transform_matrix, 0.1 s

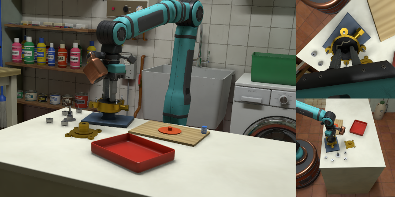R 529 -10 90, 0 0 -100, 22 98 0, 26. Camera 1495 763 351, -83 -52 -21, -54 84 6
matrix: -0.976 0.220 -0.001 0.529 0.220 0.976 0.000 -0.010 0.001 0.000 -1.000 0.090; gripper: 0.026

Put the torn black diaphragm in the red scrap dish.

matrix: -0.976 0.220 -0.001 0.529 0.220 0.976 0.001 -0.010 0.001 0.001 -1.000 0.090; gripper: 0.008
